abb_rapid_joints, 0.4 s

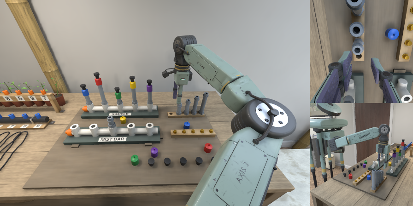R joints 52 107 -77 76 -76 107 -62, 782 -115 138, 0 0 -100, -100 -1 0, 35. Torso joints 602. Base. Head 0 35. Camera 244 0 489, 82 0 -58, 0 -100 0
MoveAbsJ [51.6,106.8,-76.6,75.8,-76.1,106.8,-62.5], vmax, fine, tool0;
g_MoveTo 35.2;
Set_torso [602.4];
Set_base [0.0,0.0,0.0];
Set_head [0.1,35.4];

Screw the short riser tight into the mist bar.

MoveAbsJ [51.7,106.0,-77.4,74.0,-77.4,106.2,-65.7], vmax, fine, tool0;
Set_base [-0.1,0.0,0.0];
Set_head [0.3,35.3];
